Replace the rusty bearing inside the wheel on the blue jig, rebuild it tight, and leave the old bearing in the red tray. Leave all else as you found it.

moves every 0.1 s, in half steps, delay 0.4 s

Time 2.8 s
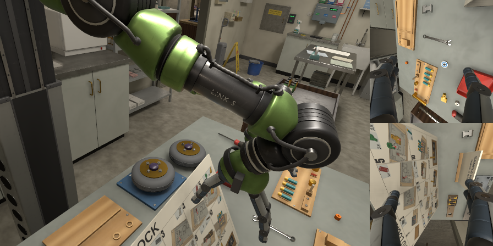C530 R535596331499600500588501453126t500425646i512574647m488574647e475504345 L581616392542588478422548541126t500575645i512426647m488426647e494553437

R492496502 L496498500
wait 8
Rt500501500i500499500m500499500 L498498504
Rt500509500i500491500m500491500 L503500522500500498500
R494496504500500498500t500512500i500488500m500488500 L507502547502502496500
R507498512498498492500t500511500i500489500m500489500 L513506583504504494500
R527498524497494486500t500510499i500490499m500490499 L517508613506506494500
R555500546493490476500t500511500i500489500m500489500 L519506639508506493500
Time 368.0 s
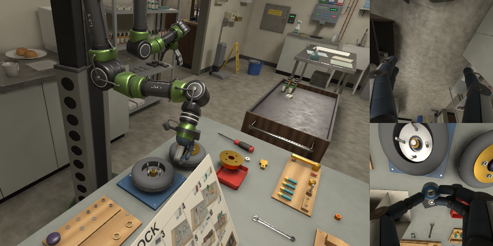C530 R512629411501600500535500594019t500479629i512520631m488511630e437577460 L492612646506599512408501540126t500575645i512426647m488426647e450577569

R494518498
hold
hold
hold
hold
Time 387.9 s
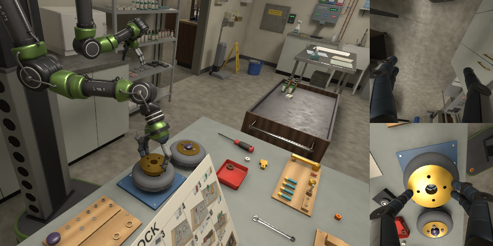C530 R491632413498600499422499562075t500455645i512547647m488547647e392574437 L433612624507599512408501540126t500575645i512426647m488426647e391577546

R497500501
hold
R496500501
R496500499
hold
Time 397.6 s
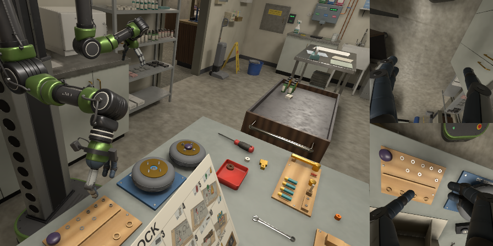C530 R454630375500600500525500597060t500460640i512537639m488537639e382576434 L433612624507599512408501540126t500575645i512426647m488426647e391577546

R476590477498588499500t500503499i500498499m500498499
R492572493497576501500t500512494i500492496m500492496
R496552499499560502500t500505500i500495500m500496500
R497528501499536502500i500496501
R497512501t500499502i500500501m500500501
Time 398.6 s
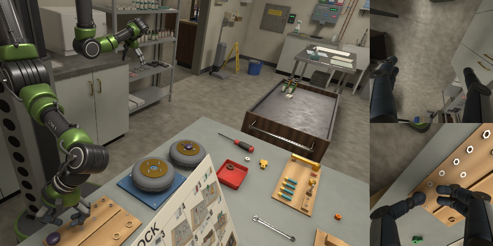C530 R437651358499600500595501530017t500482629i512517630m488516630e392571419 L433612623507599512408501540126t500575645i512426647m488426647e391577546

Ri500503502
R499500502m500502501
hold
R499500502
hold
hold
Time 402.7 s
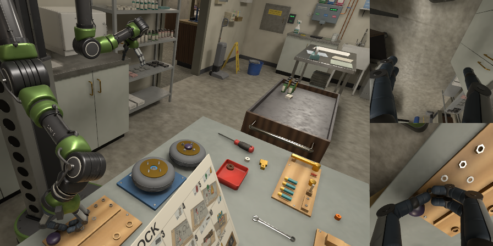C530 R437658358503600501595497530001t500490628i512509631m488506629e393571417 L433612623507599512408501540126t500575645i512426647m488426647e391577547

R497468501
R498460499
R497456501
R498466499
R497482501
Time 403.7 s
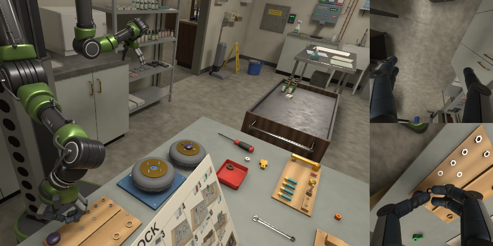C530 R437648358503600501595497530001t500490629i512509631m488506629e390572420 L433612623507599512408501540126t500575645i512426647m488426647e391577546

R511434510498486499500
R527422526498482499500
R558434548499478502500
R584458571499478502500
R605482584499476502500
R612494591500476500500
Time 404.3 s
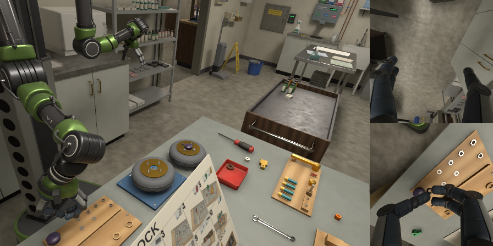C530 R437643359503600501594497534001t500490629i512509631m488506629e389573421 L433612623507599512408501540126t500575645i512426647m488426647e391577546

R614498591500476500500
R611500592500478500500
R611500592500478500500
R611500592500478500500
R612498591500476500500
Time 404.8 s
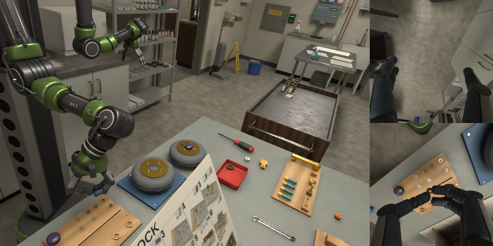C530 R455634373501600500587499549001t500490629i512509631m488506629e395572425 L433612623507599512408501540126t500575645i512426647m488426647e391577546

R610498590501476498500
R601498583503476499500
R588498572502478501500
R566498555500478500500
R548498539500478500500
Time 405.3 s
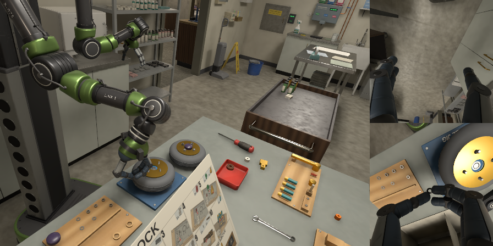C530 R479634392500600499578500563001t500490629i512509631m488506629e410566428 L433612624507599512408501540126t500575645i512426647m488426647e391577546

R529500526501480498500
R520498517500484500500
R510498509
hold
R500498500
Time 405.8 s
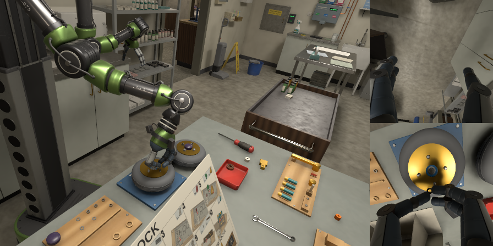C530 R497634407500600500566500575001t500490629i512509631m488506629e426556433 L433612624506599512408501540126t500575645i512426647m488426647e391577546

hold
hold
hold
hold
R494498498
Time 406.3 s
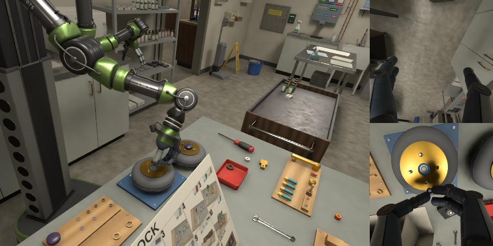C530 R500634409500600500560500580001t500490629i512509631m488506629e429554434 L433612624507599512408501540126t500575645i512426647m488426647e390577546

hold
hold
R496498499
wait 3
R493508496
R489516494
R487522494
R489522494
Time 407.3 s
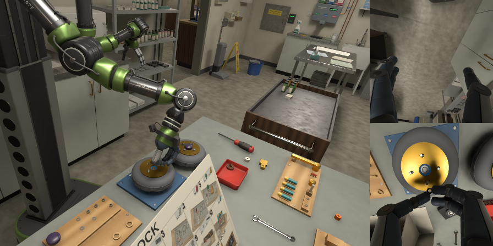C530 R500634409500600500560500580001t500490629i512509631m488506629e428554434 L433612624507599512408501540126t500575645i512426647m488426647e391577546

R492518498
R494512498
R496508499
R498506499501498498500
R498504499
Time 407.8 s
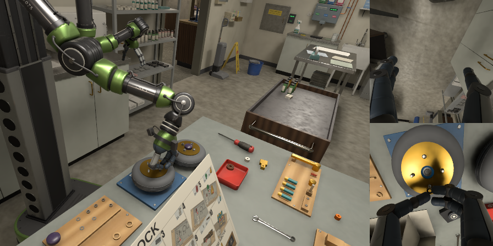C530 R498638408500600500560500580001t500490629i512509631m488506629e428555433 L433612624507599512408501540126t500575645i512426647m488426647e391577546

R496504499
R496502499
R498502499
R498502499t500503498
hold
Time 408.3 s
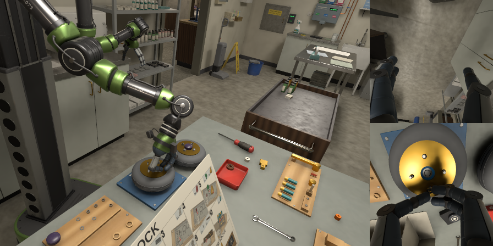C530 R498640408500600500560500580001t500490629i512509631m488506629e428554433 L433612624507599512408501540126t500575645i512426647m488426647e391577546

hold
R496500499
R496502499
R496504499
R498504499
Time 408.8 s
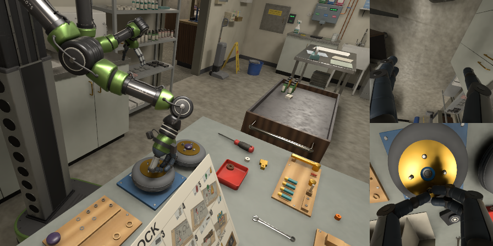C530 R498641408500600500560500580000t500490628i512509631m488506629e428554433 L433612624507599512408501540126t500575645i512426647m488426647e391577546

R498506499
hold
hold
hold
Rt500502499i500497498
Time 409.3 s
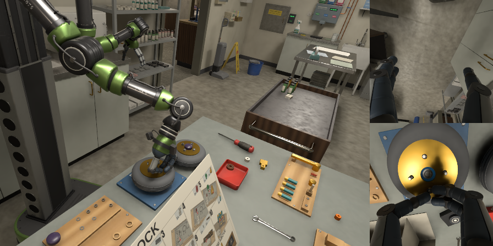C530 R498642408500600500560500580000t500490628i512509631m488506629e428554433 L433612624507599512408501540126t500575645i512426647m488426647e391577546

Rt500501500i500499500
Rt500499500i500501500m500501500
Rt500498500i500502500m500502500
Rt500496500i500504500m500504500
Rt500495500i500506500m500505500
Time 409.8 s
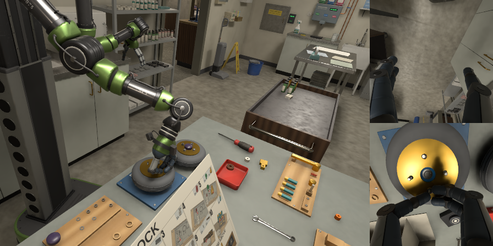C530 R498642408500600500560500580000t500490628i512509631m488506629e429553433 L433612624507599512408501540126t500575645i512426647m488426647e391577546

Rt500491501i500510500m500509501
Rt500491501m500508501
Rt500491501i500504500
Rt500494501m500503501
Ri500499500
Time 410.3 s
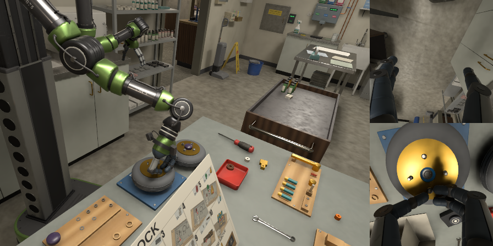C530 R498642408500600500560500580008t500486628i512513631m488510629e429553433 L433612624507599512408501540126t500575645i512426647m488426647e391577546

R498498499
R498494499t500499501m500501500
R496488499t500499502
R498480499t500500501
R504468501t500504500
R509458505t500505499
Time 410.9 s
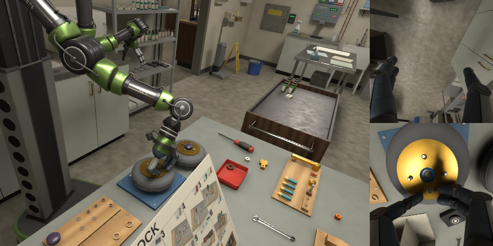C530 R498642408500600500560500580024t500477629i512518631m488517631e429553433 L433612624507599512408501540126t500575645i512426647m488426647e391577546

R509466505
hold
hold
hold
hold
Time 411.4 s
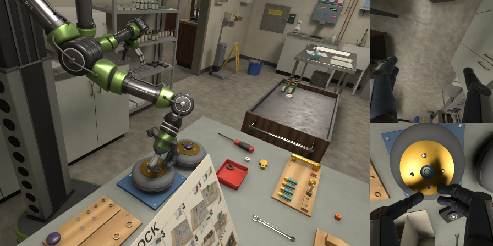C530 R499637409501600500560500580022t500479630i512518631m488518630e428555433 L433612624507599512408501540126t500575645i512426647m488426647e391577546

R492484493500498500500t500501500i500499500m500499500
R482470484500494500500t500503498i500497499m500498499
R458468461500488500500t500501500i500499500m500499500
R430478437500484500500t500503499i500498499m500498499
R405488417500482500500t500500501m500499500
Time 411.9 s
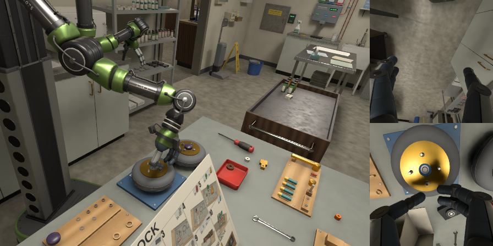C530 R500635409500600500560500580020t500481629i512518631m488518630e428555434 L433612624507599512408501540126t500575645i512426647m488426647e391577546

R393494402500480500500t500502499i500498499m500498499
R388498397500480500500t500500501i500500501m500500501
R386500396499480502500
R386500396499480502500t500499501
R386500396499480502500
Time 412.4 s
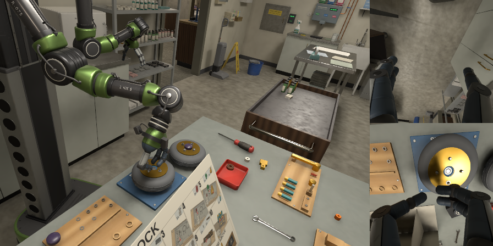C530 R488630398501600500552500586015t500483629i512516630m488516630e415563432 L433612624507599512408501540126t500575645i512426647m488426647e391577546

R386500396498480499500
R390508399498480499500
R404538414498482499500
R423572431498482499500
R452592459497480501500
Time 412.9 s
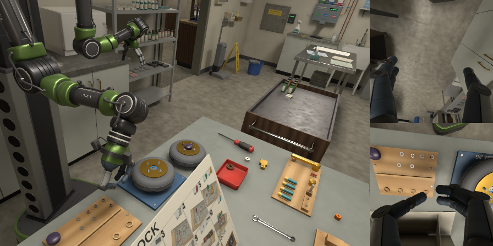C530 R464630376500600501538499592016t500483630i512516631m488516631e395572429 L433612624507599512408501540126t500575645i512426647m488426647e391577546

R478590483498480499500
R493574496500484500500
R497552501500488500500
R499530502
hold
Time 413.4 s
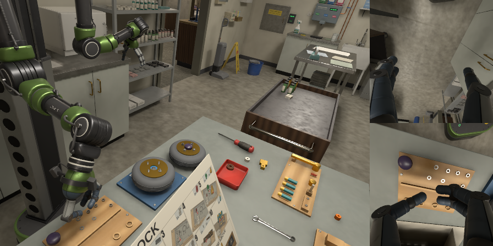C530 R448642360500600500524500597016t500483630i512516631m488516631e384575428 L432612623507599512408501540126t500575645i512426647m488426647e391577546

hold
hold
hold
hold
hold
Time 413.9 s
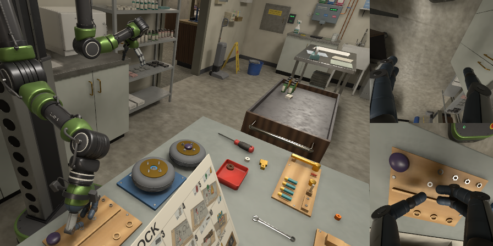C530 R447651360500600501518500598016t500483630i512516631m488516631e384575428 L433612623507599512408501540126t500575645i512426647m488426647e391577546

R500498500
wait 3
R496508501
R494518500503500499500
R494528500
R496532501503500499500
R496530501503500499500
R496522499
R498514499
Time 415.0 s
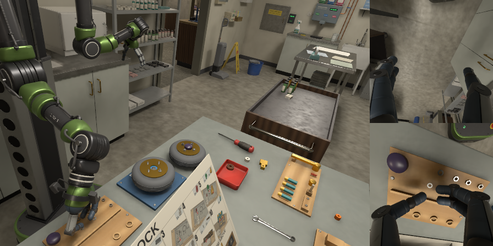C530 R447653360500600501518499598016t500483630i512516631m488516631e384575428 L433612623507599512408501540126t500575645i512426647m488426647e391577546

R497510501
hold
hold
hold
Rt500503501i500495500m500496500
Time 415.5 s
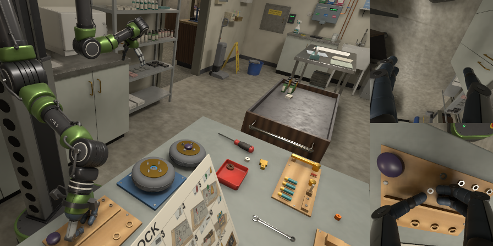C530 R447658360500600502518498598015t500483629i512516631m488516631e385574426 L433612623507599512408501540126t500575645i512426647m488426647e391577546

Rt500504501m500495500
Ri500495500m500495500
Rt500504501i500495500m500495500
Rt500503501i500495500m500495500
Rt500503502i500495500m500495500
Rt500503502i500495500m500495500
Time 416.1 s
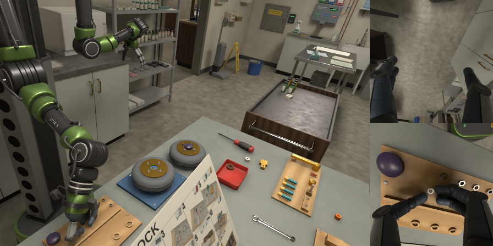C530 R447658360501600502518498598010t500486628i512513631m488514631e386574426 L433612623507599512408501540126t500575645i512426647m488426647e391577546

Rt500501500i500498499m500499499
Rt500502498i500497497m500499498
hold
Rt500504498i500495497m500498499
Ri500495498
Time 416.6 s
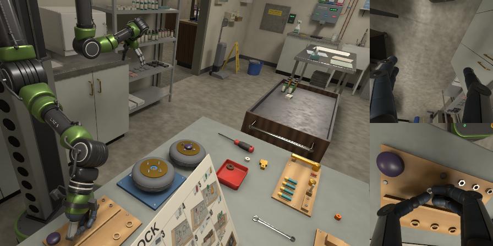C530 R447658360501600502518498598001t500490629i512509632m488507631e386574426 L433612624507599512408501540126t500575645i512426647m488426647e391577547

hold
hold
hold
R497502503
R497498503
R497494503
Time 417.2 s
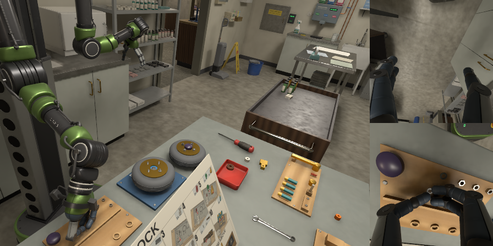C530 R447658360501600502518498598000t500490628i512509631m488504629e386574426 L433612624507599512408501540126t500575645i512426647m488426647e391577546

R497490501
R498486499
R497482501
R497474501
R497468501
R498460499
R498456499
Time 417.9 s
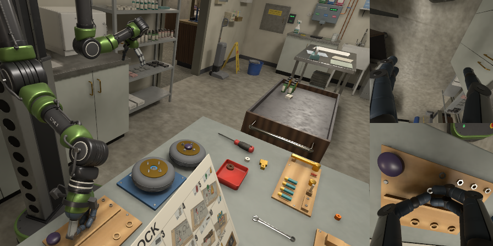C530 R447657360500600502518498598000t500490629i512509632m488504629e385575427 L433612623507599512408501540126t500575645i512426647m488426647e391577546

R498466499
R497480501
hold
hold
R498500499
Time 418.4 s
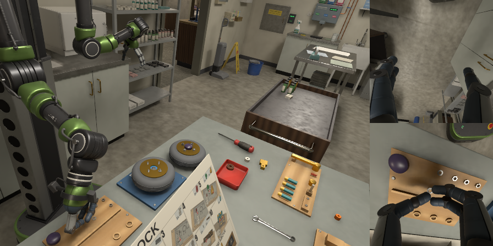C530 R447650360501600502518498598000t500490629i512509632m488504629e383575428 L433612623507599512408501540126t500575645i512426647m488426647e391577546

hold
R498490499500498500500
R497474501500494500500
R504450508500488500500
R513428519500482500500
R533426542498478499500
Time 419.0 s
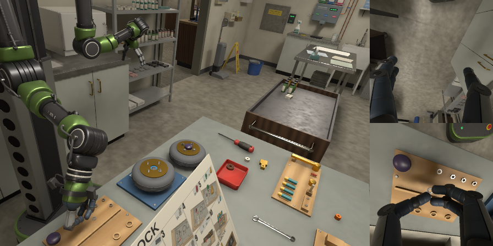C530 R447648360500600502518498598000t500490629i512509632m488504629e383575428 L433612623507599512408501540126t500575645i512426647m488426647e391577546

R554444572498476499500
R574470597500476500500
R583488609500476500500
R586496612500478500500
R586500612501478498500t500502499i500494496
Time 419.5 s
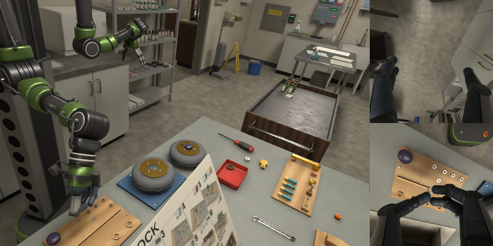C530 R450636364500600502507498600000t500490629i512509632m488504629e381576430 L433612623507599512408501540126t500575645i512426647m488426647e391577546

R586500612501478498500
R586500612501476498500
R586500612500476500500
R586500612500476500500
R581500606500476500500
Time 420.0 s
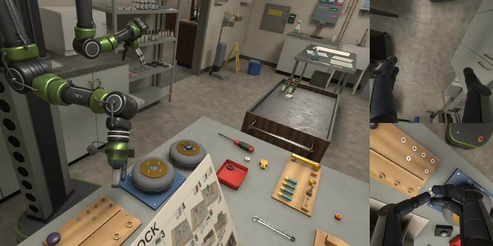C530 R468634387500600501490499599000t500490629i512509632m488504629e385575434 L433612624506599512408501540126t500575645i512426647m488426647e391577546

R572498595501476498500
R560498576501476498500
R544498558501476498500
R529500541500478500500
R519498527501482498500
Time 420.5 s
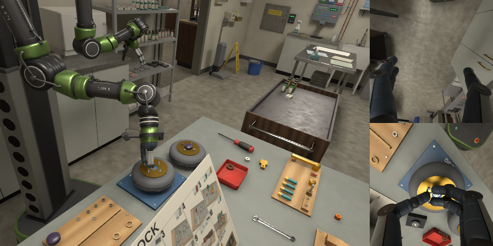C530 R487634411499600500472500596000t500490629i512508631m488504629e395573437 L433612624507599512408501540126t500575645i512426647m488426647e391577546

R510498516
R504500506501494498500t500504498i500495498
R501500503500498500500
hold
hold
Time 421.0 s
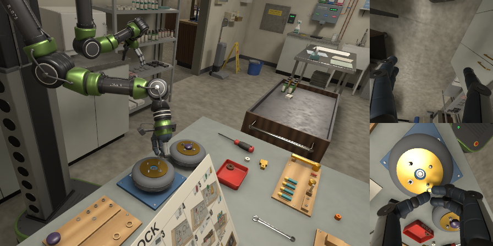C530 R495634422500600500457500590000t500490629i512508631m488504629e402571440 L433612624507599512408501540126t500575645i512426647m488426647e391577546

hold
hold
R497498497
hold
hold
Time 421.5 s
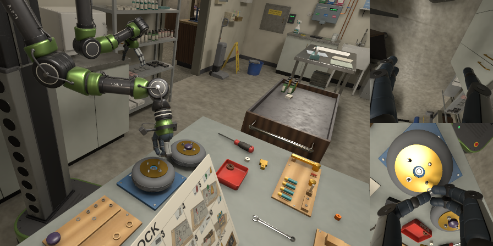C530 R496634422500600500456500590000t500490629i512509631m488504629e402571440 L433612624507599512408501540126t500575645i512426647m488426647e391577546

R496498499
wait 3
R498508493
R497518489
R498522487
R499522491
R498516493
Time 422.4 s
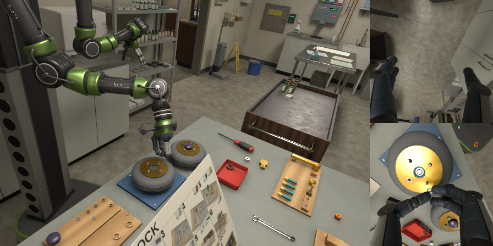C530 R496634422500600500456500590000t500490629i512509631m488504629e402571440 L433612624507599512408501540126t500575645i512426647m488426647e391577546

R497512497
R499508497
R498506499
R498504499
R498504499
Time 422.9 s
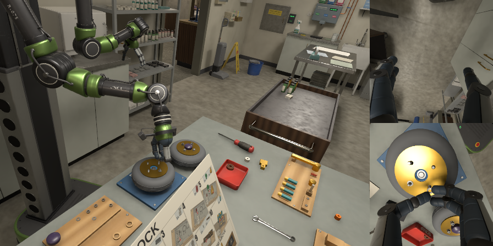C530 R496638420500600500456500590000t500490629i512509631m488504629e403570440 L433612624507599512408501540126t500575645i512426647m488426647e391577546

R498504499
hold
R498502499
hold
hold
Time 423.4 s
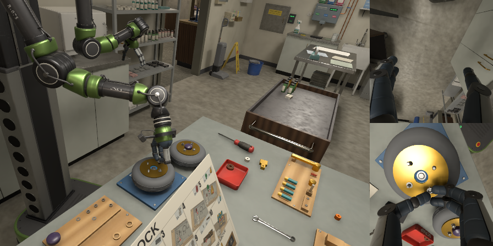C530 R496640420500600500456500590000t500490629i512509631m488504629e403570440 L433612624507599512408501540126t500575645i512426647m488426647e391577546

R496500499
R496502499
R498504499
R498506499
R498506499
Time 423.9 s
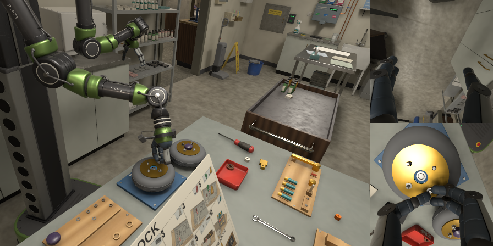C530 R496641420500600500456500590000t500490629i512509632m488504629e403570440 L433612624507599512408501540126t500575645i512426647m488426647e391577546

R498504499
hold
hold
Rt500503498i500496498
Rt500501499i500499499
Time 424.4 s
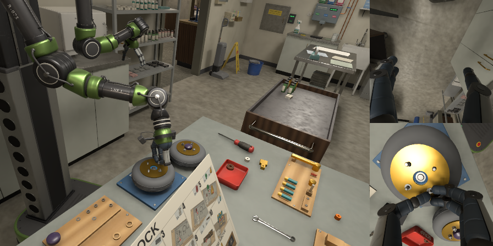C530 R496642420500600500456500590000t500490629i512509632m488504629e403570440 L433612624507599512408501540126t500575645i512426647m488426647e391577546

Rt500499500i500501500m500501500
Rt500497500i500502500m500502500
Rt500496500i500504500m500504500
Rt500495500i500505500m500505500
Rt500490501i500510500m500511501
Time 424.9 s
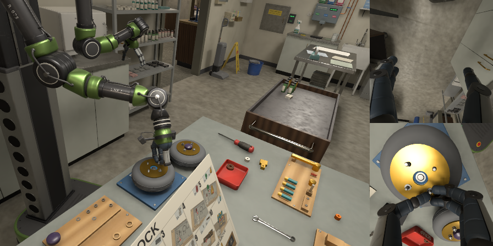C530 R496642420500600500456500590000t500490629i512509631m488504629e403570440 L433612624507599512408501540126t500575645i512426647m488426647e391577546

Rt500490501i500507500m500510501
Rt500491501m500508501
Rt500493501i500501500m500504501
hold
Rt500497501
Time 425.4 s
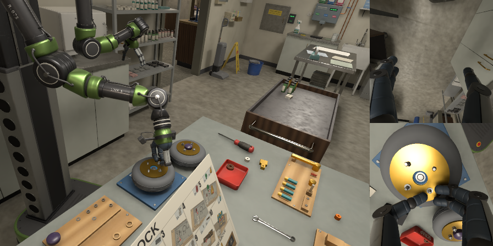C530 R496642420500600500456500590014t500483629i512516631m488512629e403570440 L433612624507599512408501540126t500575645i512426647m488426647e391577546

R498496499t500499501
R498490499t500500501
R498480499t500501501
R498468506t500504500
R496460511t500505499
R496466513
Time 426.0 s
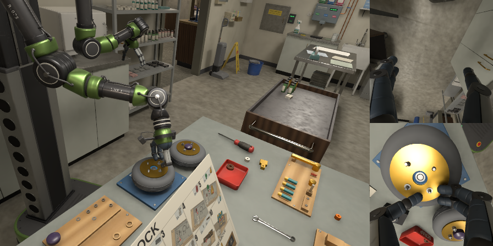C530 R496642420500600500456500590025t500476629i512519631m488518630e403570440 L433612624507599512408501540126t500575645i512426647m488426647e391577546

hold
Rt500501500
hold
hold
R494484492500504500500t500501500i500498499m500499500
